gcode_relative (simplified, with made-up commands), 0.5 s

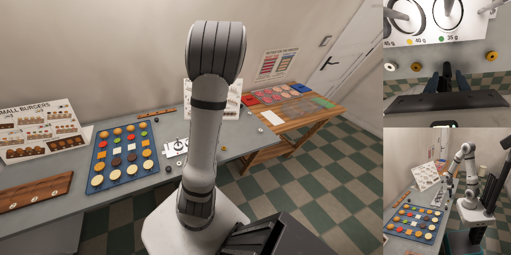R 204 -236 60, -16 7 -98, -40 -92 0, 42. Base. Head -43 47. Camera -19 96 690, 50 -47 -73, -68 -73 0

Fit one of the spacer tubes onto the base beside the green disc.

G91 G1 X-0.7 Y0.5 Z-11.0
